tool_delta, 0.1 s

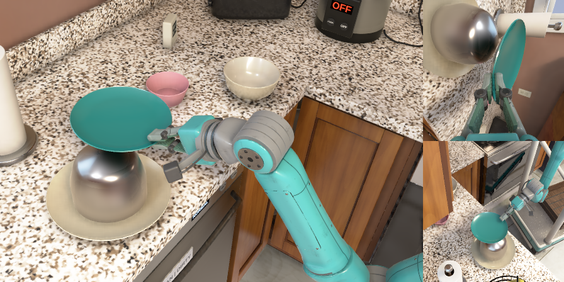R -61 587 667, -71 47 52, -42 -88 22, 4. Camera 1654, 4 66 75, 100 -6 0

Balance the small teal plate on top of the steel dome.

R537501500499501499496
